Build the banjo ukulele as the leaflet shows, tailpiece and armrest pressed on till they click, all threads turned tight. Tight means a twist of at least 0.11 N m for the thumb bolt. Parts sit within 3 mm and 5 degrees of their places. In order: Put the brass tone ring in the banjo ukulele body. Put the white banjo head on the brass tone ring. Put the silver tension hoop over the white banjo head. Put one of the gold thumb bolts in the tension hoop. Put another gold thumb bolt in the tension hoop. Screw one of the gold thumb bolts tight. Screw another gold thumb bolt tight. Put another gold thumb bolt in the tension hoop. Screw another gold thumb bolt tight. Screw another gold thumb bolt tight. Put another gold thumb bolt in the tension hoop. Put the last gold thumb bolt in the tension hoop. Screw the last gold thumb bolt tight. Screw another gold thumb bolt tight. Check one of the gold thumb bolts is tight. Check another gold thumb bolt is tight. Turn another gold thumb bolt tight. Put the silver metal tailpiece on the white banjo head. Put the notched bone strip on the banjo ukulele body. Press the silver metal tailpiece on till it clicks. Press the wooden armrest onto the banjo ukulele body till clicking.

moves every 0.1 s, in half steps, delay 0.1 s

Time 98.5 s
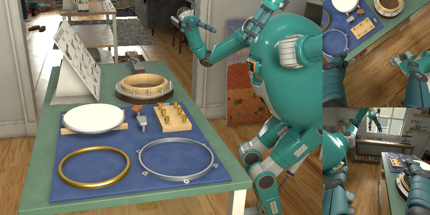C523 R544577655521512403404486478126t500425646i512574647m488574647e567634729 L573556532463591520548500588126t500575645i512426647m488426647e649551501

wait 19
Le494506494
Le482514488
Le474520484
Le474520484
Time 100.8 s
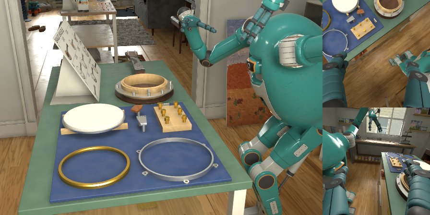C523 R544577655521512403403486478126t500425646i512574647m488574647e567634729 L573556532463590521548500588126t500575645i512426647m488426647e648553500

Le476518486
R498500500500500498500t500503500i500497500m500497500 L498500500500498500500t500497500i500504500m500504500e476514488
R488500498508502484500t500512500i500489500m500489500 L482502512506488496500t500488500i500512500m500512500e468504490
R476502494516502466500i500488500m500488500 L464502526512474492500t500488500i500512500m500512500e458492492
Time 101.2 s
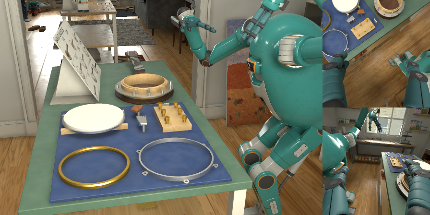C523 R543577655521513403403489478126t500427646i512572647m488572647e566634729 L573556533462590521547499588126t500573646i512429647m488429647e642557497

R468504492522504452500t500510499i500489499m500489499 L448506534516464490500t500490500i500511500m500511500e444488494
R464504492528508444500t500507499i500490499m500490499 L440508540520458490500t500493500i500511500m500511500
R460504490532510438500t500506500i500489500m500489500 L436508544524452488500t500494500i500511500m500511500
R458504490536514434500t500506500i500488500m500488500 L432510548524448486500t500494500i500511500m500511500
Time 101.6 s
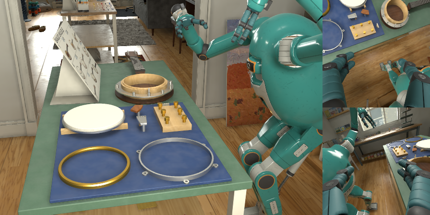C523 R536578653524522405406529483099t500440645i512556646m488556646e562626733 L561558541464591522519484597099t500560646i512444647m488444647e630555496

R454508488540520430500t500506500i500487498m500487498 L426516550526442484500t500494500i500511499m500511499
R452510488544526426500t500507500i500488494m500488494 L424518552526438482500t500493499i500511494m500511494
R452510488546532424500t500508500i500487488m500487488 L424518552526436482500t500492500i500512490m500512490e408504516
R452510488548538424500t500509499i500488486m500488486 L422522554526434482500t500491499i500513485m500513485
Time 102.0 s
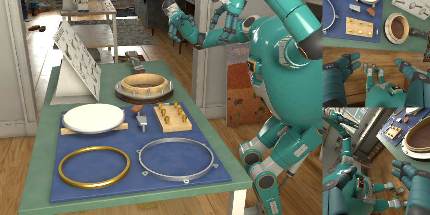C523 R526580651525537411435575513076t500448646i512541643m488541643e556611736 L545561552466591524474467591076t500552646i512458644m488458644e608555496

R452512488550544422500t500509496i500489490m500489490 L424524554526430480500t500491496i500511489m500511489
R452514488552552424500t500510492i500490495m500490495 L424528554526428478500t500491492i500510493m500510493
R454516488552560426500t500510488i500490498m500490498 L424530554526426480500t500491489i500510498m500510498
R454516488552568428500t500512487i500494499m500494499 L426532552524424480500t500488487i500506499m500506499
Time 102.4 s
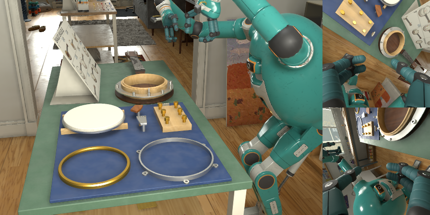C523 R515583648522555420498583556050t500460640i512527631m488527631e550595734 L528567564469592524428461557051t500540640i512472631m488472631e589556503

R458518488550574432500t500510492i500495500m500495500 L430536550524424478500t500490491i500505500m500505500
R460520488548580438500t500508496i500496500m500496500 L432538548522424480500t500492495i500505500m500505500
R462520488546586442500t500506499 L438538544520424482500t500494499e454498538
R466520488542592446500t500505500 L442538542518424482500t500494500
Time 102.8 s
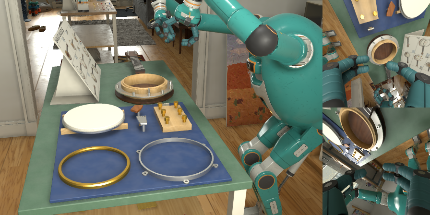C523 R504588646512575435574537556030t500473629i512520631m488520631e545580729 L511577576471593521404472493030t500528629i512480631m488480631e572557514

R470520490538596452500i500500499m500501500 L448540538516426484500t500495500i500499500m500499500
R470522490534598460500t500505499i500498499m500498499 L450542536516426486500t500495499i500502499m500502499
R474522490528600466500t500502500i500500501m500499500 L456542530516428488500t500498500i500501500m500501500
R478522492524600472500t500503499i500498500m500498499 L462542526514432490500t500498499i500503499m500503499
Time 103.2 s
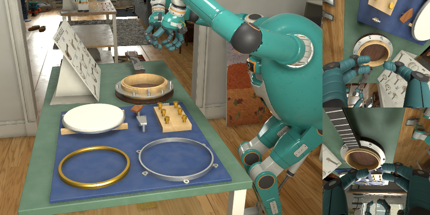C523 R498593644499587450600502502024t500477629i512519630m488519630e544574725 L502585583472595517417485446024t500522629i512481630m488481630e565558521

R482522494518598478500t500506497i500495498m500495498 L468540524512436492500t500494497i500506498m500506498
R484522494514596482500t500501500i500499500m500499500 L472540522510438494500t500499500i500501500m500501500
R488520494510592486500t500500501i500502501m500502501 L476538518510442496500t500499501i500498501m500498501
R490520494506588492500 L482536514510446498500
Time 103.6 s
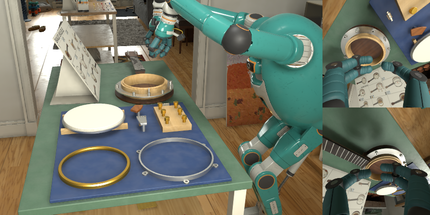C523 R494598643483594470569490429020t500480629i512517630m488517630e542567719 L494595589471595510456496410019t500520628i512484630m488484630e558561529

R494520496504582496500m500502501 L486534508510450500500
R496516496502574500500 L490532508508456500500
R498514496500564502500 L494528506508462502500
R498512498498554502500 L498522504506468502500
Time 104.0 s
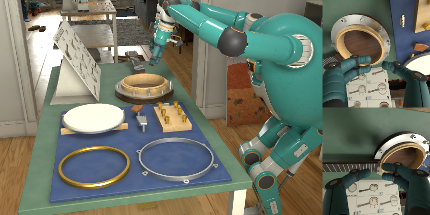C523 R492602643473595483526490404022t500480629i512519631m488519631e541566717 L492601590469595506485501401021t500520629i512482630m488482630e557563530

R500508498498534502500 L500514500504480500500
hold
hold
hold
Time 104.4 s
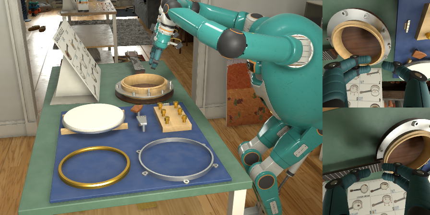C523 R492603643469594488506489401022t500480629i512519631m488519631e541566715 L492604590467594505497504400021t500520629i512482630m488482630e556564530

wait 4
B502503501
B504506503
L498502498 B506510504
B509513506
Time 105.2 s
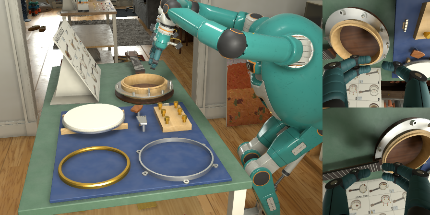C523 R491603640469594488506489401022t500480629i512519631m488519631e540566713 L491603588467594504497504400021t500520629i512482630m488482630e556564529

B511516507
B513519508
B514523509
B516525511
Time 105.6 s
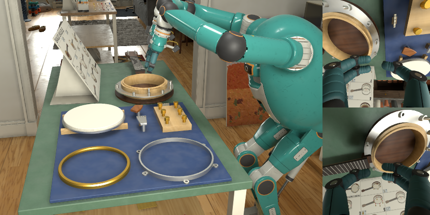C523 R487603629469594487509489401022t500480629i512519631m488519631e534566704 L488604577467594504500504400021t500520629i512482630m488482630e554564520

R500500498 B518527512
B520530513
B521532514
B522534515
